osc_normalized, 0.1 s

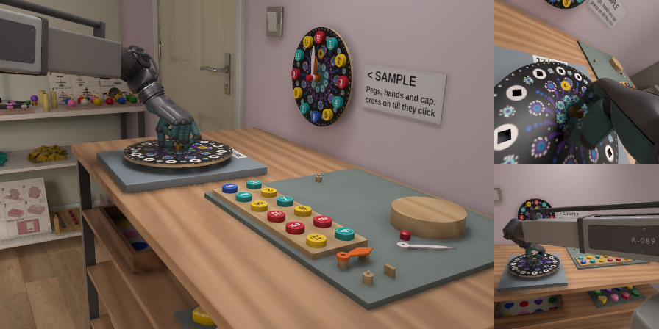R 681 328 42, -2 -1 -100, 59 -80 0, 7, tips 18 28 104, 18 67 105, 7 32 70, -8 29 65, -17 31 57. Base. Camera 137 -738 350, 55 79 -27, 82 -57 2

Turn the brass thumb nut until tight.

[0.000, 0.000, 0.000, 0.001, 0.005, 0.307, 0.75, 0.000, 0.000, 0.000, 0.000, 0.000, 0.000, 0.000, 0.000, 0.000, 0.000, 0.000, 0.000, 0.000, 0.000, 0.000, 0.000, 0.000, 0.000]
